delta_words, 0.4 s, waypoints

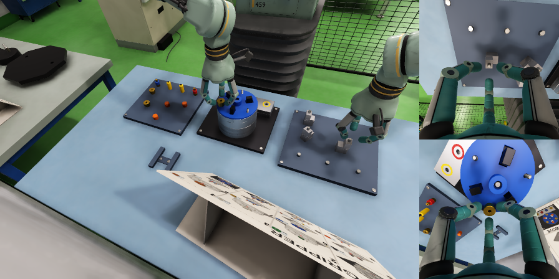R -13 462 506, 0 100 0, -15 0 -99, 31, tips 0 -24 146, 20 12 146, -20 11 147. L 347 506 377, 0 100 0, -99 0 -15, 31, tips 0 24 146, 21 -12 146, -20 -12 146. Base. Camera 590, -8 79 60, 99 10 0

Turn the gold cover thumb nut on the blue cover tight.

R down 4 near 1 ccw 14t500501500i499500500m500500500 L right 0 open 1t500500500i499500500m500500500
